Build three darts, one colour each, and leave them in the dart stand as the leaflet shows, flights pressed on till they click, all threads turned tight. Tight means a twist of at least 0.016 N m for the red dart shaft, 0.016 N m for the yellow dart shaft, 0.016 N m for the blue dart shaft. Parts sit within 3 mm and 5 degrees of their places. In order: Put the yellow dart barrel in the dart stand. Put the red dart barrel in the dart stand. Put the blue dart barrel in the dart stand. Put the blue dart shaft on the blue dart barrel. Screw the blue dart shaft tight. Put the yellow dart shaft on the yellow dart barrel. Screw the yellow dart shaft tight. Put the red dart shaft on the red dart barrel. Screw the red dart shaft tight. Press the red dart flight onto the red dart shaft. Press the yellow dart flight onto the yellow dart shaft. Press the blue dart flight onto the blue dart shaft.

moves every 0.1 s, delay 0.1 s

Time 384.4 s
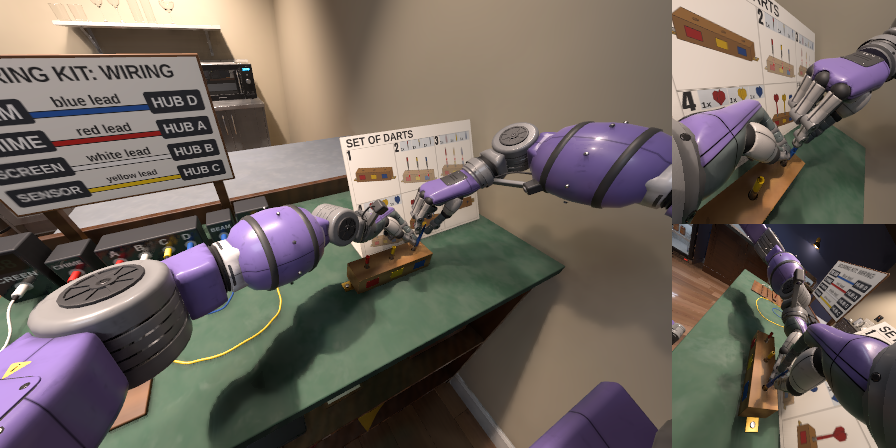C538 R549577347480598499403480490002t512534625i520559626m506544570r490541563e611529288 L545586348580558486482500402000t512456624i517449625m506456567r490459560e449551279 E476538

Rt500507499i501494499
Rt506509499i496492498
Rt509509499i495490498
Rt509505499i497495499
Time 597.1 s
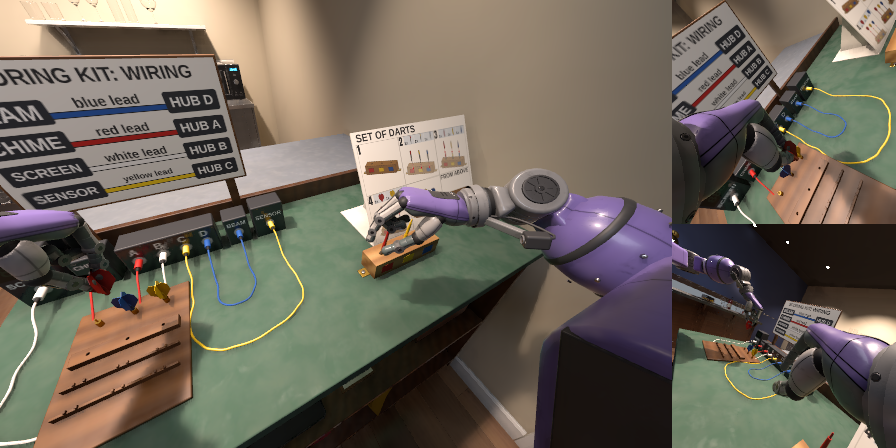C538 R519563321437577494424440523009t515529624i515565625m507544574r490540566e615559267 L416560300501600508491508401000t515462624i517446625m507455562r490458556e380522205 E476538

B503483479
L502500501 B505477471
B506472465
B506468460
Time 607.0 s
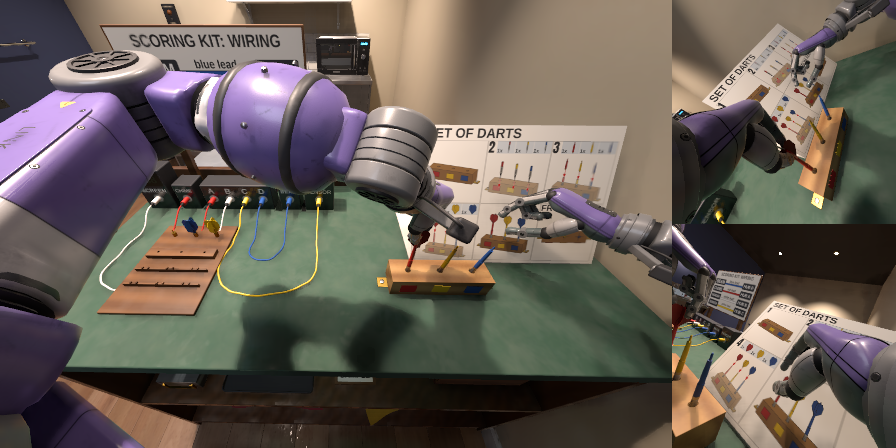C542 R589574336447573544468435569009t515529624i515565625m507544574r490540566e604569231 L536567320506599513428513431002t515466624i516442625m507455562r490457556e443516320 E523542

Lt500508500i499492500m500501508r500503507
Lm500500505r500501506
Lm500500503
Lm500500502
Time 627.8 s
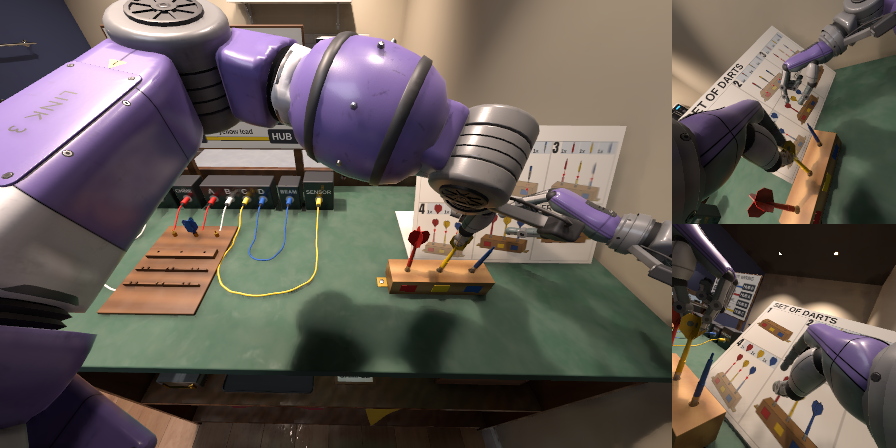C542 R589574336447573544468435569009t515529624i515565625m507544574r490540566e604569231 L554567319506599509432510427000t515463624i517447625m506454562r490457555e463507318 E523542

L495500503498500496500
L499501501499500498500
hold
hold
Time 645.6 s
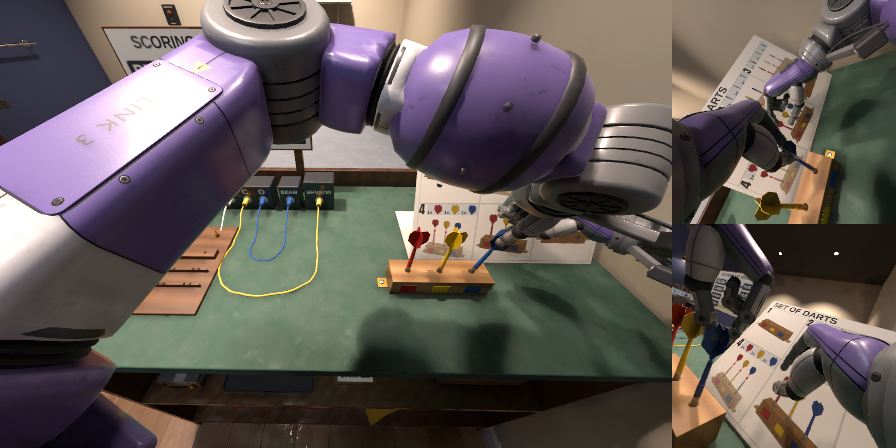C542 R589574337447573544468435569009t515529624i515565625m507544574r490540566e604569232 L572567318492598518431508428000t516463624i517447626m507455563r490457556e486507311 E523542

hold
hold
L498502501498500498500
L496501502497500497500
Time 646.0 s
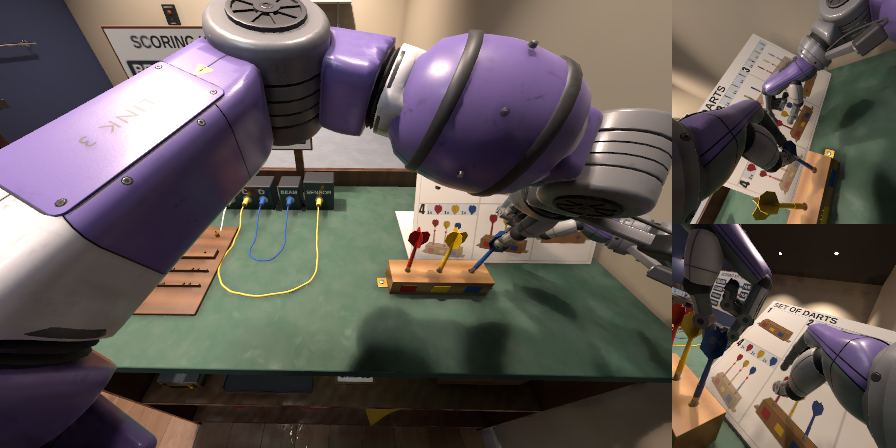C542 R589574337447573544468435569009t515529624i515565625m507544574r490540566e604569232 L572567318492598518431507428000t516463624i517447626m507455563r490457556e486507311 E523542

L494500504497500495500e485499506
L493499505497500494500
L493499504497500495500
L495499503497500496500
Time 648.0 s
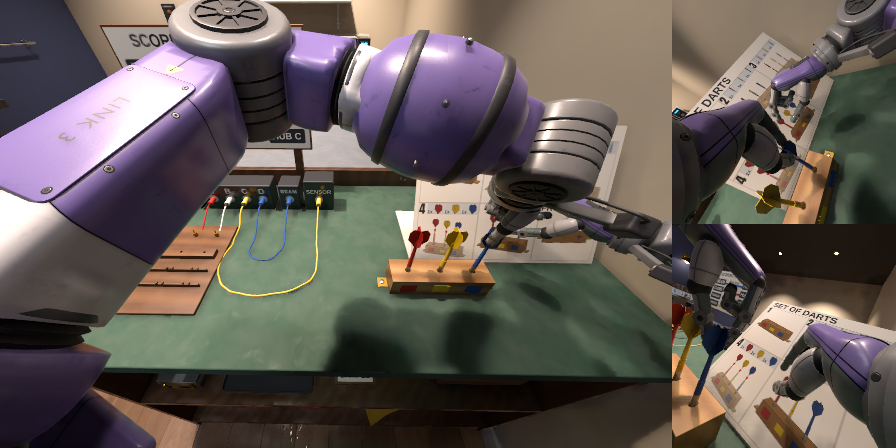C542 R589574336447573544468435569009t515529624i515565625m507544574r490540566e604569231 L569567320502599511432509427002t516466624i517444626m507455563r490457556e478508314 E523542

Lt499507500i498490499m500501507r500503507
Lt499502500i499497500m500501507r500501505
Lt500499500m500500506r500500504
hold
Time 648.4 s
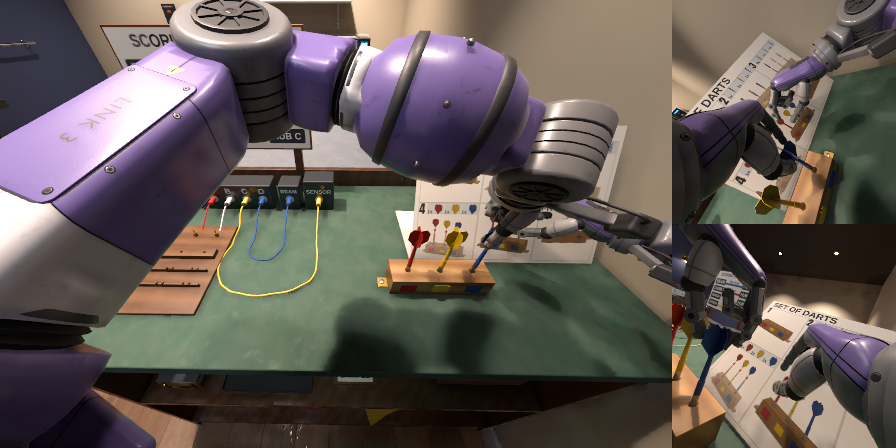C542 R589574336447573544468435569009t515529624i515565625m507544574r490540566e604569231 L569567320502599511432509427017t515476624i515431625m507457570r490460563e478508314 E523542

Lm500500502
Lm500500502
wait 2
L500498500
L500496500
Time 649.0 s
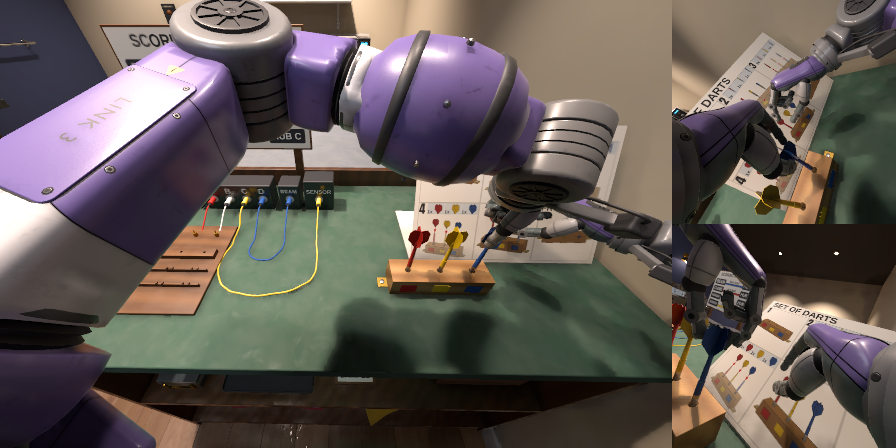C542 R589574336447573544468435569009t515529624i515565625m507544574r490540566e604569231 L569567320502599511432509428016t515475624i515432625m507457574r490460566e478508314 E523542

L500491500
L500485500
R501498496 L496478499
R502495489 L490472498499499500500
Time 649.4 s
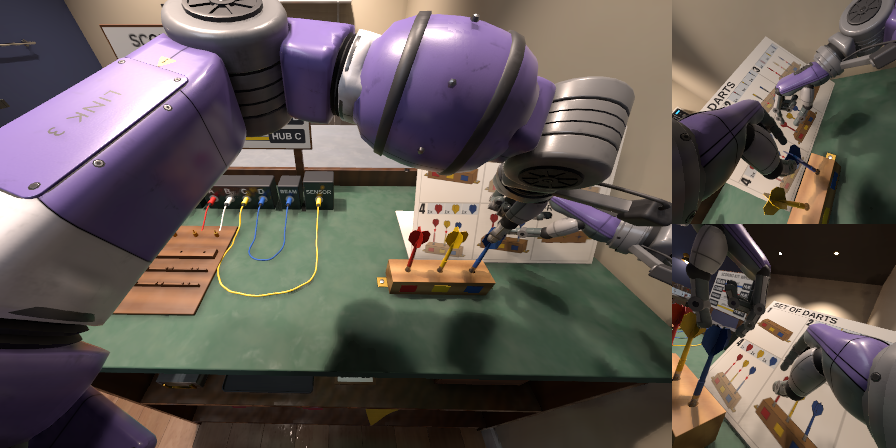C542 R589574336447573544468435569009t515529624i515565625m507544574r490540566e604569231 L569562320502599511432509427016t515475624i515432625m507457574r490460566e478506314 E523542

R504492484 L480471497499497501500e482480498
R504492482 L469472495498496501500e473479499
R504492482 L459479493497495500500e465484501
R504492483 L452488492497494500500
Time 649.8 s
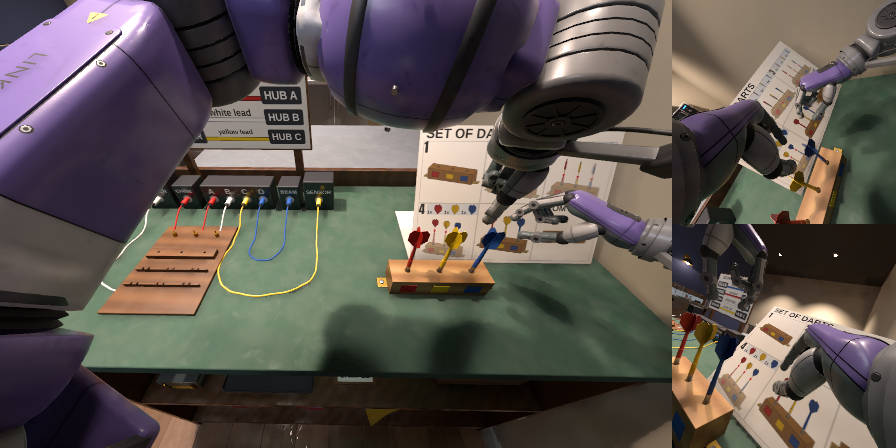C542 R590571330448573544468436569009t515529624i515565625m507544574r490540566e606568226 L559550318501600509435508424016t515475624i515432625m507457574r490460566e470499313 E523542

R504491483e508493483 L449493492497494501500
R505492482 L448495492497494501500
R505492482 L448496492496494501500
R504492483 L448496492496494501500
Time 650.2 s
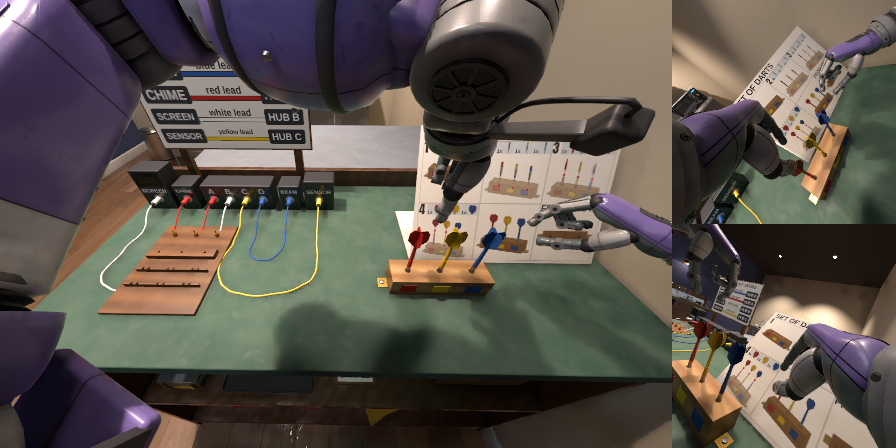C542 R592567322448573544468436569009t515529624i515565625m507544574r490540566e610566218 L537547315501600505442505419016t515475624i515432625m507457574r490460566e452496314 E523542

R503494487 L448495492497494501500e454499491
L448495491497494501500e453500488
R500499498 L460497493497495501500e464502490
L480499497
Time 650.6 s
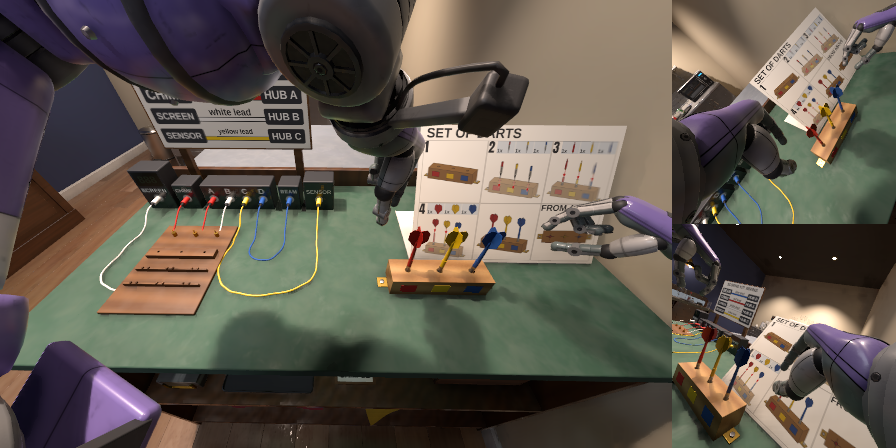C542 R593565318448573544468435569009t515529624i515565625m507544574r490540566e611565213 L516545311501600501449501414016t515475624i515432625m507457574r490460566e432496311 E523542

hold
hold
hold
hold
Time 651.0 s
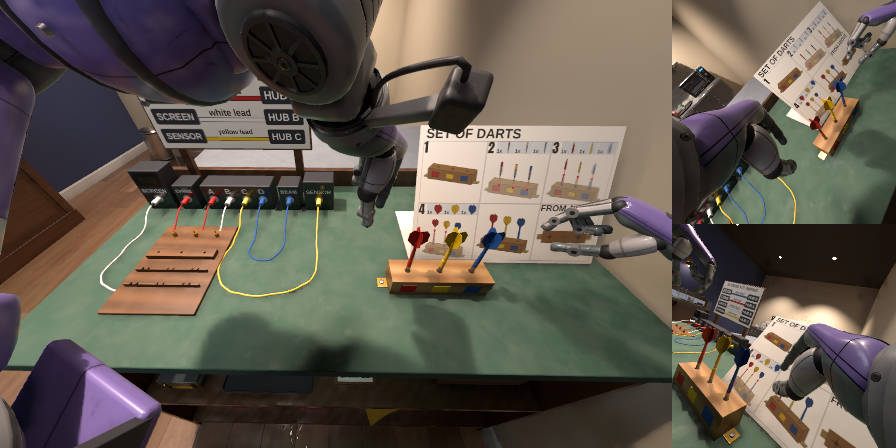C542 R593565318447573544468435569009t515529624i515565625m507544574r490540566e611565213 L513545311500600500450500413016t515475624i515432625m507457574r490460566e427497310 E523542

hold
hold
hold
hold
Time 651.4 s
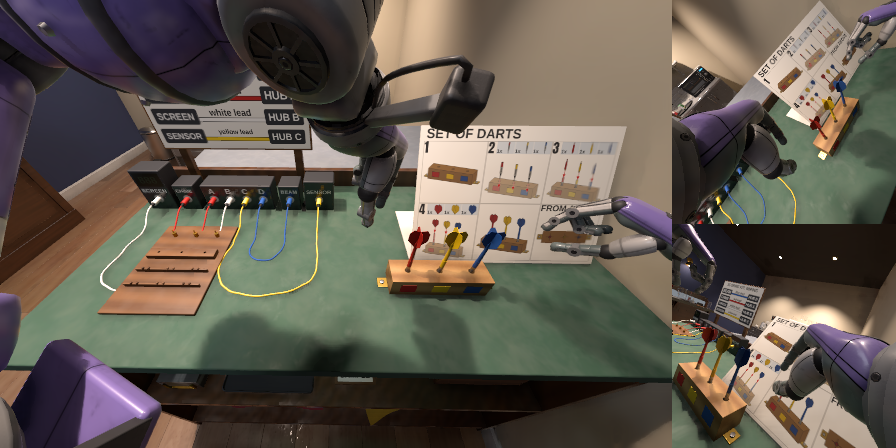C542 R593565318447573544468435569009t515529624i515565625m507544574r490540566e611565213 L513545311500600500450500413016t515475624i515432625m507457574r490460566e427497310 E523542

hold
hold
hold
hold
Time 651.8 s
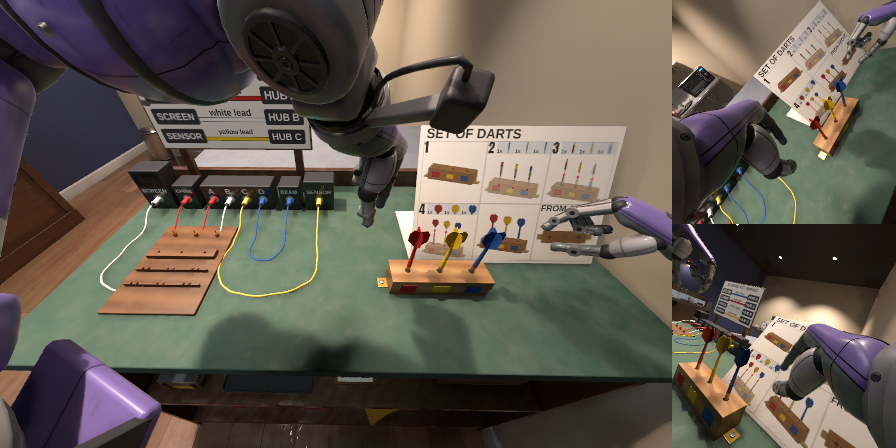C542 R593565318447573544468435569009t515529624i515565625m507544574r490540566e611565213 L513545311500600500450500413016t515475624i515432625m507457574r490460566e427497310 E523542

done
